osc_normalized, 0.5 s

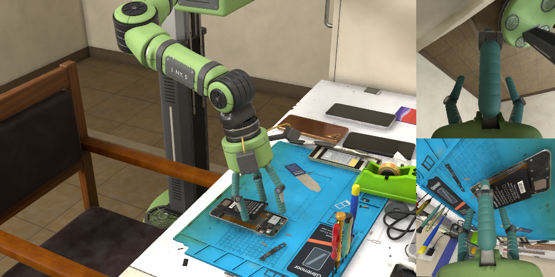R 455 -589 46, 28 -1 -96, -96 4 -28, 65. L 236 384 208, 0 0 -100, 0 -100 0, 102. Camera 819 -1354 658, -46 74 -48, 86 51 -4

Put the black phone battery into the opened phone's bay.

[-0.010, 0.010, -0.078, 0.000, 0.000, 0.000, -0.12, 0.000, 0.000, 0.000, 0.000, 0.000, 0.000, -1.00]
